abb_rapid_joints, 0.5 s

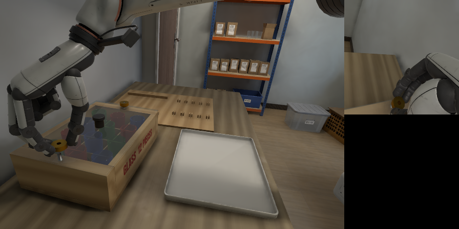R joints 13 48 54 16 66 -80, 839 -65 144, 0 1 -100, 82 58 1, 20, tips 20 45 176, 34 86 178, 8 86 178, -14 61 79, -31 59 72. Torso joints 475. Base. Camera 632 285 376, -4 -91 -42, -100 2 6
MoveAbsJ [13.5,48.2,53.7,15.6,66.4,-80.3], vmax, fine, tool0;
g_MoveTo 20.1;
Set_thumb [20.4,44.7,176.5];
Set_index [33.6,86.5,177.9];
Set_middle [8.4,85.8,177.5];
Set_ring [-14.2,60.8,79.4];
Set_little [-31.1,59.3,72.1];
Set_torso [475.1];
Set_base [0.0,0.0,0.0];

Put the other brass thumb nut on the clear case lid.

MoveAbsJ [13.3,49.0,53.2,15.7,66.0,-80.2], vmax, fine, tool0;
g_MoveTo 5.3;
Set_thumb [21.3,58.4,173.0];
Set_index [32.3,78.4,175.4];
Set_middle [8.3,80.5,175.3];
Set_ring [-14.6,60.5,79.5];
Set_little [-30.4,59.0,72.6];
